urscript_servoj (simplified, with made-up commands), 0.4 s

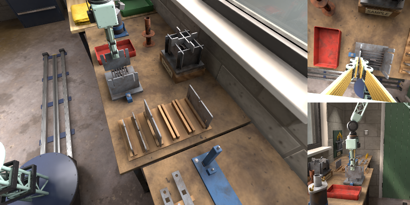R joints -19 46 109 1 26 19, 728 243 945, -1 0 -100, -1 -100 0, 4. Torso joints 244. Camera 679 -438 1429, 19 55 -81, 93 -37 -3
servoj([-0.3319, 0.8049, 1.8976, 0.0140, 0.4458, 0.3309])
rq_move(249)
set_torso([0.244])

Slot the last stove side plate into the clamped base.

servoj([-0.3325, 0.8183, 1.9002, 0.0118, 0.4257, 0.3321])
rq_move(255)
